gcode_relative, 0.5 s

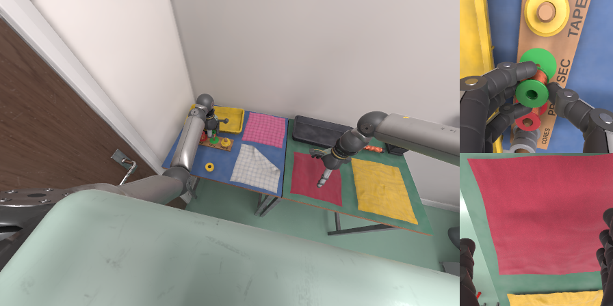R 512 -327 124, 0 1 -100, 100 -4 0, 126, tips 0 -75 145, 23 74 147, 0 74 147, -23 74 147. L 644 228 89, 9 -3 -100, -100 -3 -9, 22, tips 0 17 144, 23 -9 144, 0 -23 148, -23 -10 144. Base. Camera 122 14 777, 51 11 -85, 22 -98 0

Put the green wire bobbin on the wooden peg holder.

T1 G91 G1 X0.3 Y0.0 Z-0.2
T2 G91 G1 X0.5 Y-0.1 Z-39.5 A0.0 B0.0 C0.0 S7.4
